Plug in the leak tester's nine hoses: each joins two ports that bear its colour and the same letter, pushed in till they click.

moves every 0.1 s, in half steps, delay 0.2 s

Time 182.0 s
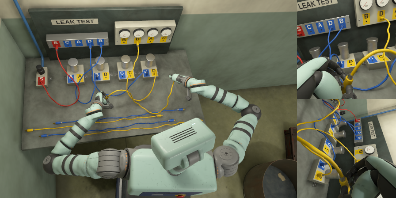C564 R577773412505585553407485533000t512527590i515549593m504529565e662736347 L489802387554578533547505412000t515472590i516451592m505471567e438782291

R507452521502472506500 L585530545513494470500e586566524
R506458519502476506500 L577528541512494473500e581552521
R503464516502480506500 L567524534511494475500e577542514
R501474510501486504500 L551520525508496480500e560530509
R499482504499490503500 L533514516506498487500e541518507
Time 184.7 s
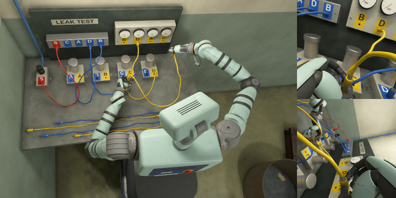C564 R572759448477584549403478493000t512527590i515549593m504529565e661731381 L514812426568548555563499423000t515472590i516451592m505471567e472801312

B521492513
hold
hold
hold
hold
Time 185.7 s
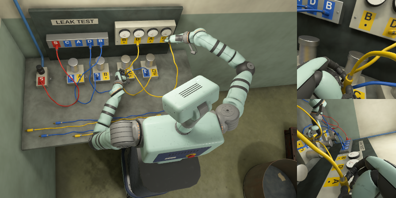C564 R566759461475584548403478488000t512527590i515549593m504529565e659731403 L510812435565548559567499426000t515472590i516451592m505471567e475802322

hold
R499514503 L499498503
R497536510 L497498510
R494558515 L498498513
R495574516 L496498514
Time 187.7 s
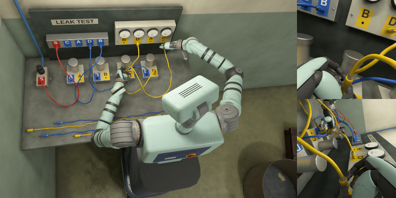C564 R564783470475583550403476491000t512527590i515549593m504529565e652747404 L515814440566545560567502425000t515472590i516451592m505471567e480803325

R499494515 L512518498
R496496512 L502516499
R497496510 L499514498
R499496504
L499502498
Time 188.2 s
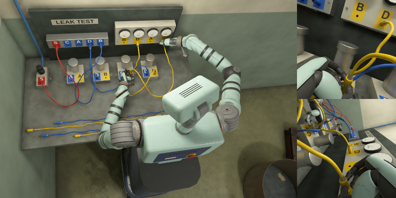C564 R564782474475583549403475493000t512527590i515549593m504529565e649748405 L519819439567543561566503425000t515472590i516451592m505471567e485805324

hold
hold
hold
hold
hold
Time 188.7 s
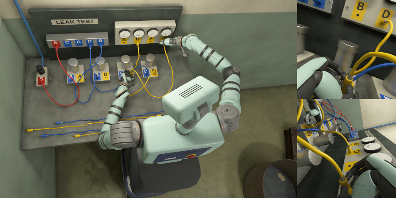C564 R564782474475583550403475493000t513527591i515549593m504529565e649748405 L519819439567543561566503425000t515472590i516451592m505471567e485805324

hold
hold
hold
hold
R499498504504502501500 L500504500499500496500
R501498508509500501500 L500506500498498494500
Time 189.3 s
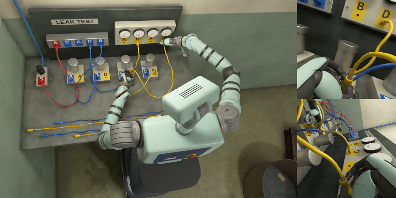C564 R564782474475583550403475493000t513527591i515549593m504529565e649748405 L519819439567543561566503425000t515472590i516451592m505471567e485805324

R500500513508496497500 L499510503502500499500
R499502515504494494500 L499514504504504505500
R500500513 L499512504
R501498508
R502500506500500500500 L498504501500500500500
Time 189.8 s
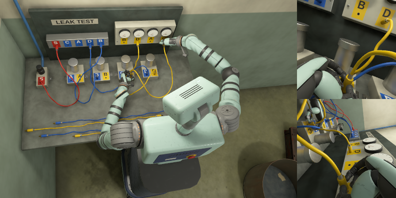C564 R564782476475581553403477490000t514526591i516549593m504529565e647749406 L519821439568541561565504424000t516472590i516451591m505471567e485805324

Rm500499504
L500504500
hold
hold
hold
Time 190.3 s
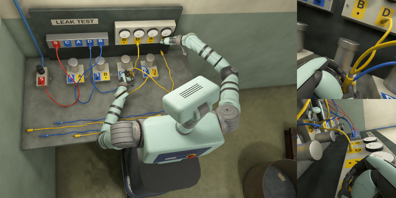C564 R564783477475581553403477489000t515533588i517542589m505528568e647749406 L518821440568542560565504424000t517473589i516452591m505471567e484805324

hold
hold
hold
hold
Rt500494502i499507502m501507492
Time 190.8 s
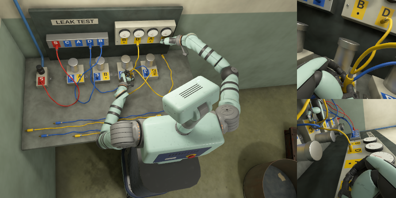C564 R564782477475581553403477489000t515533588i517542589m505528569e647749406 L518821440568541560565504424000t517473589i516452591m505471567e484805324

Rt500490504i498513503m500508494
Ri498514503m500507496
Rt499493501
hold
Rt500499499i499500500m500501500
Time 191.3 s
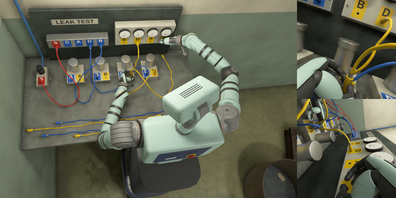C564 R564782477475581553403477489005t515526591i515552591m505535562e647749406 L518821439568541560565504424000t517473589i516451591m505471567e484805324

Ri500499500
hold
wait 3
R498498501
hold
hold
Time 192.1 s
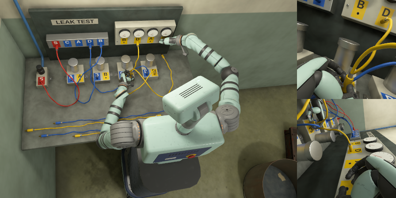C564 R564783477475581553403477489010t515523590i515555592m505536562e647749406 L518821439568541560565504424000t517473589i516451591m505471567e484805324

hold
R499496498500498500500 L501498497506502500500t497504501i498492500m501491495
R500498494497498499500e501492502 L501492496510502499500t496505501i498491500m501490494
R501498485495496497500 L499484496505500496500i498491500m500493495
R503496478492494496500 L499476496496496495500t498503501i498494501m500498500
R506498473492492494500 L499472496490496495500t501500500m500501501e491496505
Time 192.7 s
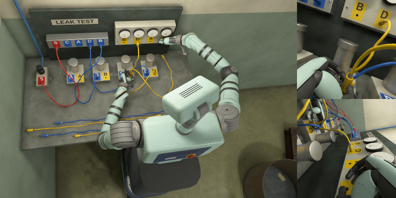C564 R563783476475582552403478488010t515523590i515555592m505536562e647748406 L519820439569539562564507424009t514476590i515445591m506463561e485805323

R506500473492492494500 L501472496490496495500t501499500i499498501e488494508
R504500482 L501480497i499500501m500501501e494496506
R502498493497498499500 L499492498e497500505
L499498498498500501500i499501500
Li500502500
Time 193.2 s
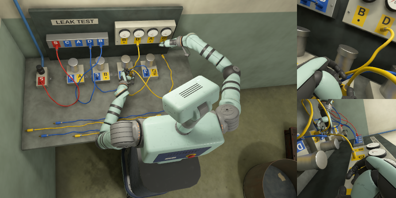C564 R565783471475586545403480484010t515523590i515555592m505536562e649747406 L518815439568540561567500426012t514476590i514442592m505463562e483804324

hold
Li500502500
hold
Li500501500
R501496496
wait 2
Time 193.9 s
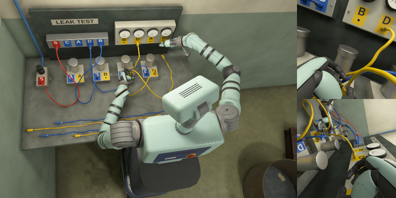C564 R565783471475586545403481484010t515523590i515555592m505536562e649747406 L518815439568541561567500426010t514476590i514445592m505463563e483804324

hold
R499496498t500505500i500495500 Lt500496500i500505500
R497494497 L502496499502500499500
Ri501495500 Li501505500
Ri501495500 Li501505500
Ri501495500 Lt500503500i500505500
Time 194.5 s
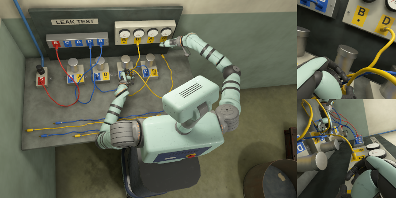C564 R564783471475586545403480484003t515528590i515551592m505536562e649746406 L518815439568540561567500426004t514473591i515450592m505463563e483804324

Rt500501500i500495500 Li500505500
Rt500503500i500495499 Li500505500
Rt500504500i500496499 Li501505499
Rt500504500 Li501505499
Rt500504500 Li501505498
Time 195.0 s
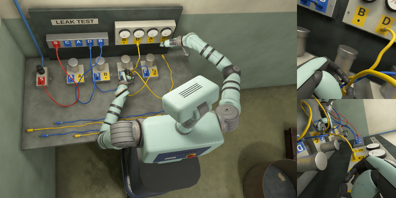C564 R564783471475586545403481484000t515531590i516544592m505536562e649746406 L518815439568540561567500426003t514476591i516456592m505463563e483804324

Rt500504500i500499500 Lt501495498m500500499
Rt500504500 L499498498t501491497i501506496m500500497
R500496500t500501499i500498499 L497500499t501492497
R500498506t501502498i501497498m500500498 L496506501i501506496m500500497
R498500513i501496498m500500497 L496512506t501492497i501507495m500500497
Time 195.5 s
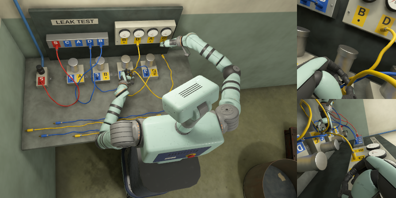C564 R564783471475586545403480484000t515534591i516544592m505536562e649746406 L518815439568540561567500426000t515474590i517458592m505463560e483804324

R498502518498500501500t500502499 L496518508t500491496i501509494
R496504520t500502499i500497499m500500497 L496524508t500489496i502510494m500500497
R496504520 L494528508t500488495i502511493
R497504522i500498499 L495528510t499487495i502512492m500500497
R498504518 L495528510t499486494i503512491
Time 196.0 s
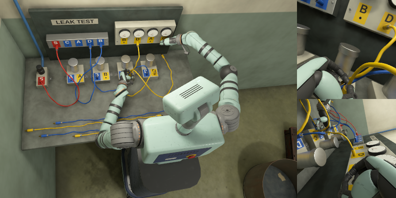C564 R564784475475586544403480484000t515534590i516543592m505537559e644748407 L518817440569539561567500425000t517474590i516458591m506463556e483804325

Lm500500498
R495500504t500502499 L496522506m500499498
R495496491 L497512499
R499494484 L498506494
R500492481 L499498492
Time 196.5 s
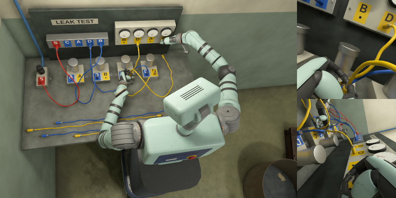C564 R564784476475586544403480484000t515534590i516543592m505536558e642748407 L518818440568539562567501426000t518474589i516459590m506463553e483804326

R499490484i500499499 L499496492
R498492488 L500496494
hold
L501498496
Rt500501499
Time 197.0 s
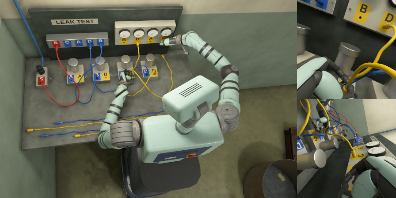C564 R564783473475586544403480484000t514534590i516543592m505536558e646747406 L518817440568540561567500426001t517473590i516458591m506462553e484805324

hold
Rt500499499i500502499m500500501
Rt500494500i499509500m500500502
Rt500490501i498513500m500499503
Ri499511501m500499503
Rt500495500m500500502
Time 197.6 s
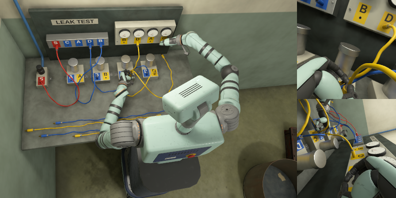C564 R564783473475586544403480484002t514528590i515550591m505536560e646747406 L518817440568540561567500426000t517473590i516458591m506462553e484804324

Ri500502500
Rm500501501
Ri500499500
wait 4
R503498495
R504498492
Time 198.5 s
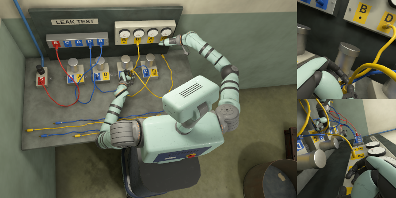C564 R564783473475586544403480484010t514524590i515555592m505536562e646747406 L518817439568540561567500426000t517473590i516458591m506462553e484804324

R503500490
R503500490
hold
hold
hold
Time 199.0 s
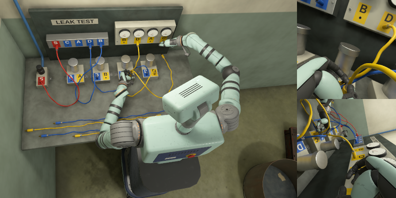C564 R565783472475586544403480484010t514524590i515555592m505536562e648747406 L518817439568540561567500426000t517473590i516458591m506462553e484804324

R497494497t500504500i500495500
R495492497502500499500
Rt500504500i500495500
Ri501495500
R501496497i500495500
Rt500502500i500495500
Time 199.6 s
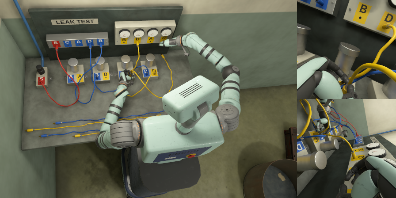C564 R564783472475586545403480484003t514528590i515550592m505536562e648747406 L518817439568540561567500426000t517473590i516458591m506462553e484804324

Rt500503500i501495499
Rt500503500i501495499
Rt500504500
Rt500504500
Rt500504500
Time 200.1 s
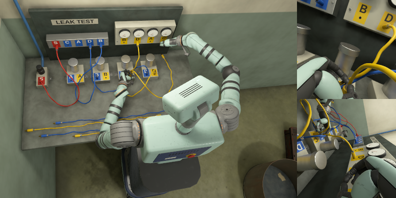C564 R564783472475586545403480484000t514531590i516543591m505536562e648747406 L518817439568540561567500426000t517473590i516458591m506462553e484804324

R499496496t500504500
Rt500501499i500498499
R499498509t501502498i501497498m500500498 L499502503
R500502519m500500497 L498504507
R500504525i500497499 L498506511
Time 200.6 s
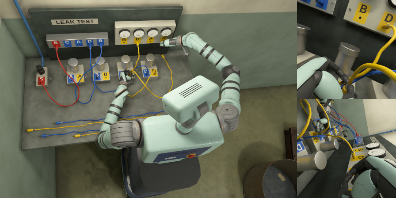C564 R564783472475586545403480484000t514533591i516543592m505537562e647747406 L518817440568540561567500426000t517473590i516458591m506462553e484804324

R498504526m500500497 L496508514
R498502518
hold
L497508510
hold
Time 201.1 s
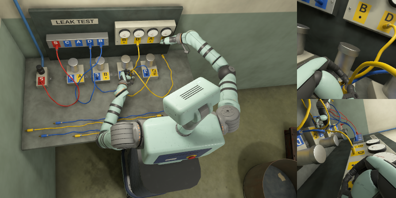C564 R564783477475586545403480484000t515533590i516542592m505537558e642748407 L518818441568540562567500426001t518474589i516459590m506462553e484804326

Li503512492
L495508510498500501500
R497500505
R494502508t500502499
R495504510i500498498 L497508510
R496502508
hold
Ri500499499
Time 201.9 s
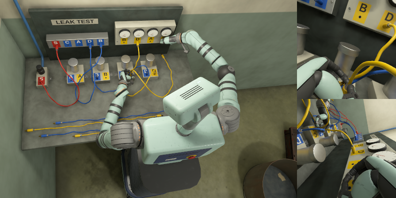C564 R564784477475586545403480484000t514533590i516542591m505537558e641749408 L518818441568540561567501426001t518474589i516459591m506462553e484804326

hold
R497498499t500501499 L496506506
R496496489e516490499 L498502501
R496494482 L499500496
R498494482 L500498494
R501494485 L500498494
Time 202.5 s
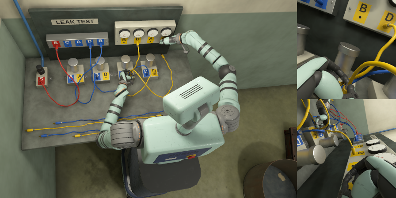C564 R564783476475586545403480484000t514533590i516542591m505537558e643748407 L518818440568540561567500426001t518474590i516459591m506462553e484804325

hold
hold
Rt501502499
hold
hold
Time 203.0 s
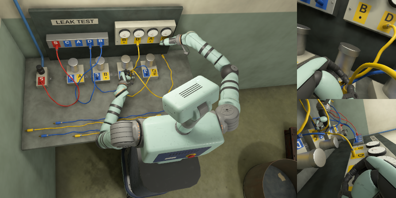C564 R564783474475586545403480484000t515533590i516542591m505537558e646747407 L518817440568540561567500426001t517474590i516459592m506462553e484805324

hold
R500496494
R501494491
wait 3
Rt500501500i500499500
Rt500497500i500505500m500500502
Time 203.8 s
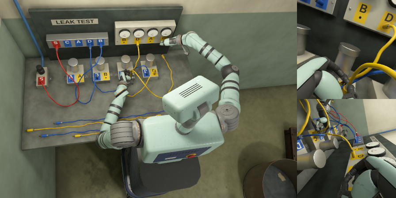C564 R564782473475586545403480484000t515533590i516542591m505537558e647746407 L518817440568540561567500426001t517474590i516459592m506462553e484805324

Rt500492501i499511501
Rt500491500i498512500
Rm500500502
Rt500497500i499504500
Rm500500502
Rm500500502
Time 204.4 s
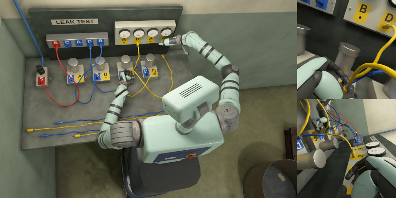C564 R564782473475586545403480484009t515524590i515555591m505536560e647746407 L518817440568540561567500426001t517474590i516459592m506462553e484805324

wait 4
R501498496
R502500493
R504500492
R502500493
hold
hold
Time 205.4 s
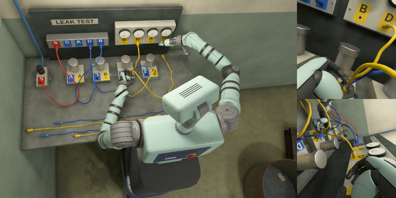C564 R564783472475586545403480484010t515524590i514555592m505536562e648747406 L518817440568540561567500426001t517474590i516459592m506462553e484805324

hold
R499494496t500505500i501495500
hold
R501494496i501495500
Ri500495500
Ri500495500
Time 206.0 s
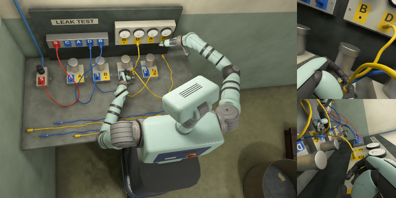C564 R564783471475586545403480484004t515528590i515551592m505536562e648746406 L518817440568540561567500426001t517474590i516459592m506462553e484805324

Rt500501500i500495500
Rt500503500i501495500
Rt500504500i501495499
Rt500504500
Rt500504500
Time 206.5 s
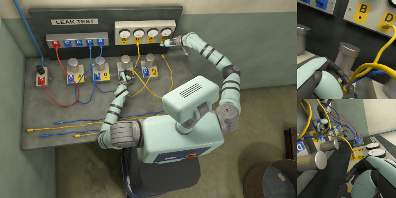C564 R564783471475586545403480484000t515530590i516545592m505536562e648746406 L518817440568540561567500426001t517474590i516459592m506462553e484805324

Rt500499500i499506500
Rt500492500i498511500
Rt500491500i498511500
hold
hold
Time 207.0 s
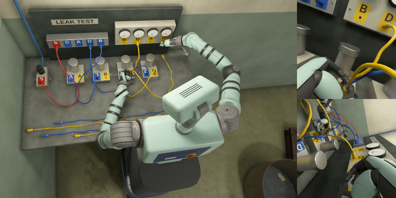C564 R564783471475586545403480484002t515529591i515550591m505536562e648746406 L518817440568540561567500426001t517474590i516459592m506462553e484805324

Ri500501500
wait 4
R499498498
R499500498
R501500497
R501500497
hold
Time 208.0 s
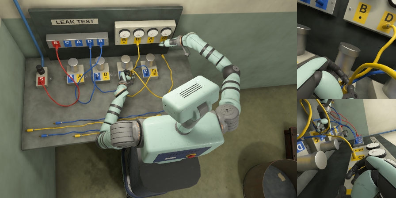C564 R564783471475586545403480484009t515524591i515555592m505536562e648747406 L518817440568540561567500426001t517474590i516459592m506462553e484805324

hold
hold
R499494498t500505500i500495500
R497492499
Ri501495500
R499496498i501495500
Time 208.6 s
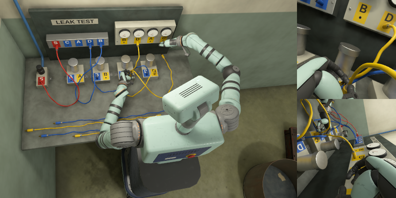C564 R564783471475586545403480484008t515525591i515554592m505536562e648747406 L518817440568540561567500426001t517474590i516459592m506462553e484805324

Ri501495500
Rt500501500i500495500
Rt500503500i500495500
Rt500504500
Rt500505499
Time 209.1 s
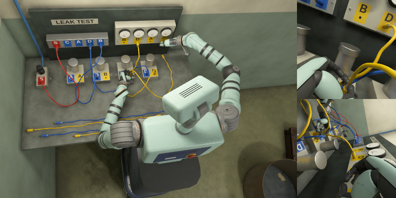C564 R564783471475586545403480484000t515529591i516545592m505536562e648746406 L518817440568540561567500426001t517474590i516459592m506462553e484805324

Rt500505499
Rt500499500i500504500
Rt500492500i499510499
Rt500490500i499511499
hold
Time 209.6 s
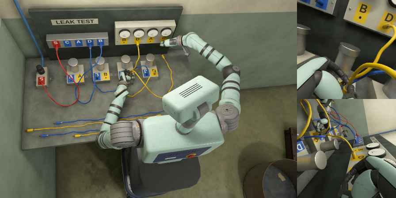C564 R564783471475586545403480484000t515533591i516545592m505536562e648746406 L518817440568540561567500426001t517474590i516459592m506462553e484805324

hold
hold
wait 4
R499498498
R502500499
hold
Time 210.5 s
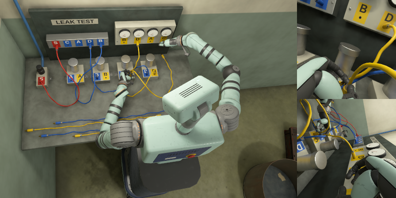C564 R564783472475586545403480484010t514524591i515555591m505536562e648746406 L518817440568540561567500426001t517474590i516459592m506462553e484805324

R501500497
hold
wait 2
Rt499497500i499503500 L501498497t499487494i503510492m500500501
R500496494 L499496496t498494498i501500497m500500503
R504486488t500497500 L490490489t497503501i499488499m500501507
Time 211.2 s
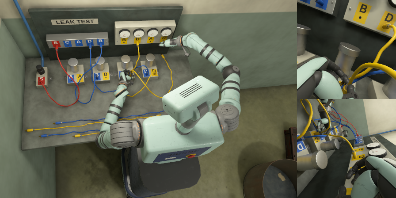C564 R565783472475586545403480484010t514523591i515556591m505536562e648747406 L518817440568541561567500426001t517474590i516458592m506462553e484805324

R509474482i500501500 L475482477t497506501i498484500m500501508
R510464467 L461466465t498507501i497484501m500501506
R516462452 L456450458501500502500t499504500i498488501m500500504e444478471
R533476449 L457434455497504510500i499496500e427466478
R554496454502502499500 L462426458491508518500i500501500
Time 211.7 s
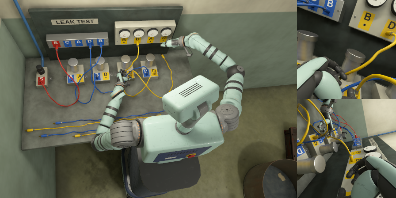C564 R567777465475586545403481484014t514520591i514558591m505536562e656742404 L510811433567541561567500426015t514479591i514440592m506464562e475802318

R569520481503506497500 L473428465489512523500
R578536505503506495500 L482432470486514528500
R578542518503506495500e531512475 L485434474486514532500i500501500
R577544520504506494500 L485436475486514532500
R578542518506506494500 L485438474485514530500
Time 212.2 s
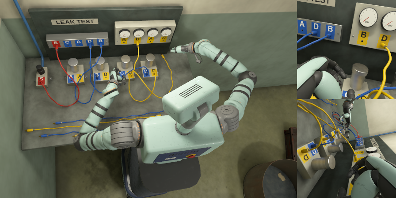C564 R586783462480585548402484488014t514520591i514558591m505536562e669743395 L503793423561562549558507419015t514480591i514441591m506463563e455788320

R578540518506508494500 L485440474485514530500
R578540518504508494500 L486444477487514530500
R578542518504508494500 L485452482487514530500
R578544518506508494500 L484460484485514530500
R576542519506506494500 L483466487485514530500
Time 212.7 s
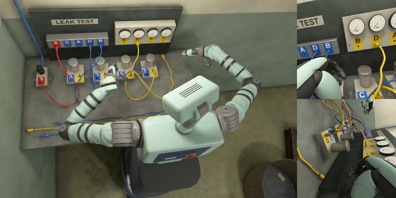C564 R605794467487584553401489493014t514520591i514558591m505536562e674747389 L498780417547582534546510412015t514480591i514442591m506463563e443773327

R577542520504506494500 L484472491485514530500
R576542519504508494500e502520489 L483478493485514530500
R576540519506508494500e501520489 L482484496485512530500
R576540519506508494500e496524493 L482490498485512530500
R576540519507508496500e490526497 L482498502487514530500
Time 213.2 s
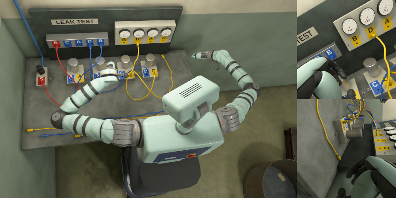C564 R629808474495581558400495500014t514520591i514558591m505536562e677755384 L492773414521597515530508405015t514480591i514442591m506463563e436753336

R573540517507506496500 L483504506487514530500
R564536514504506494500 L483508506486512528500
R553528514503506495500 L485510505489510523500
R539520510503504495500 L489508504493508517500
R527512504503504497500 L492506503496504512500
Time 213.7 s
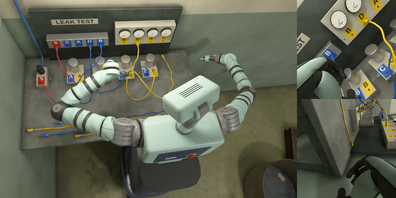C564 R648818479502579562400498505014t514520591i514558591m505536562e673762384 L487775415496600501518502402015t514480591i514442591m506463563e437748343

R513504500 L496500499497502505500
R504498499
L499498498500500500500
L499498498
B500500501
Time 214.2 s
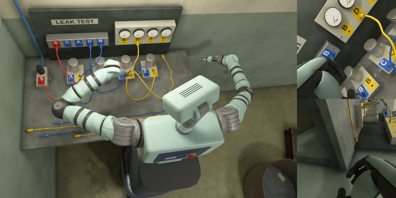C564 R652821480504578562400499507014t514520591i514558591m505536562e672763384 L486776416491600499515500401015t514480591i514442591m506463563e438748344

B498499507
B495496519
B491494533
B488491546
B486489557
